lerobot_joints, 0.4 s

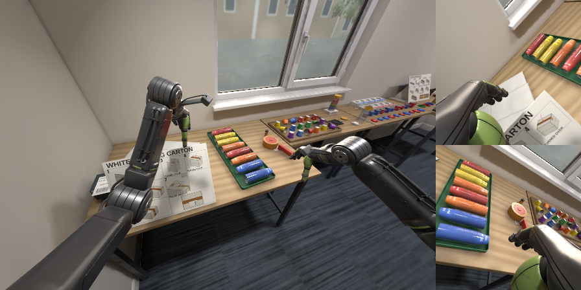R joints 26 63 -15 110 53 -73 32, 501 -376 223, 6 8 -99, 99 -10 5, 96, tips 15 -12 123, 21 106 124, 4 106 125, -13 107 122, -28 104 102. L joints 64 -2 -22 88 9 -113 24, 585 75 355, 0 0 -100, -100 0 0, 96, tips 15 12 123, 21 -106 124, 4 -106 125, -13 -107 122, -28 -104 102. Torso joints 468. Base. Head -5 38. Camera 110 -10 669, 79 -6 -61, -8 -100 0
{"right_j1.pos": 25.9, "right_j2.pos": 62.5, "right_j3.pos": -14.9, "right_j4.pos": 109.5, "right_j5.pos": 53.4, "right_j6.pos": -73.3, "right_j7.pos": 32.4, "right_grip.pos": 100, "right_thumb_x.pos": 14.9, "right_thumb_y.pos": -12.0, "right_thumb_z.pos": 123.1, "right_index_x.pos": 21.1, "right_index_y.pos": 105.7, "right_index_z.pos": 124.2, "right_middle_x.pos": 3.9, "right_middle_y.pos": 106.3, "right_middle_z.pos": 125.3, "right_ring_x.pos": -12.5, "right_ring_y.pos": 106.7, "right_ring_z.pos": 121.6, "right_little_x.pos": -28.1, "right_little_y.pos": 104.4, "right_little_z.pos": 102.2, "left_j1.pos": 63.6, "left_j2.pos": -1.9, "left_j3.pos": -21.8, "left_j4.pos": 87.6, "left_j5.pos": 8.6, "left_j6.pos": -113.0, "left_j7.pos": 23.8, "left_grip.pos": 100, "left_thumb_x.pos": 15.0, "left_thumb_y.pos": 12.0, "left_thumb_z.pos": 123.1, "left_index_x.pos": 21.1, "left_index_y.pos": -105.6, "left_index_z.pos": 124.2, "left_middle_x.pos": 4.0, "left_middle_y.pos": -106.2, "left_middle_z.pos": 125.3, "left_ring_x.pos": -12.6, "left_ring_y.pos": -106.9, "left_ring_z.pos": 121.5, "left_little_x.pos": -28.1, "left_little_y.pos": -104.4, "left_little_z.pos": 102.2, "t1.pos": 467.6, "forward.pos": 0.0, "left.pos": 0.0, "turn_left.pos": 0.0, "pan.pos": -4.7, "tilt.pos": 37.8}

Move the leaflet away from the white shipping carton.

{"right_j1.pos": 36.7, "right_j2.pos": 47.3, "right_j3.pos": -22.5, "right_j4.pos": 107.0, "right_j5.pos": 46.9, "right_j6.pos": -80.6, "right_j7.pos": 24.8, "right_grip.pos": 100, "right_thumb_x.pos": 14.9, "right_thumb_y.pos": -12.0, "right_thumb_z.pos": 123.1, "right_index_x.pos": 21.1, "right_index_y.pos": 105.6, "right_index_z.pos": 124.3, "right_middle_x.pos": 3.9, "right_middle_y.pos": 106.3, "right_middle_z.pos": 125.3, "right_ring_x.pos": -12.6, "right_ring_y.pos": 106.7, "right_ring_z.pos": 121.6, "right_little_x.pos": -28.1, "right_little_y.pos": 104.3, "right_little_z.pos": 102.2, "left_j1.pos": 63.5, "left_j2.pos": -2.0, "left_j3.pos": -21.8, "left_j4.pos": 87.7, "left_j5.pos": 8.6, "left_j6.pos": -113.0, "left_j7.pos": 23.9, "left_grip.pos": 100, "left_thumb_x.pos": 15.0, "left_thumb_y.pos": 12.0, "left_thumb_z.pos": 123.1, "left_index_x.pos": 21.1, "left_index_y.pos": -105.6, "left_index_z.pos": 124.2, "left_middle_x.pos": 4.0, "left_middle_y.pos": -106.2, "left_middle_z.pos": 125.3, "left_ring_x.pos": -12.6, "left_ring_y.pos": -106.9, "left_ring_z.pos": 121.5, "left_little_x.pos": -28.1, "left_little_y.pos": -104.4, "left_little_z.pos": 102.2, "t1.pos": 468.1, "forward.pos": 0.0, "left.pos": 0.0, "turn_left.pos": 0.0, "pan.pos": -4.8, "tilt.pos": 37.8}
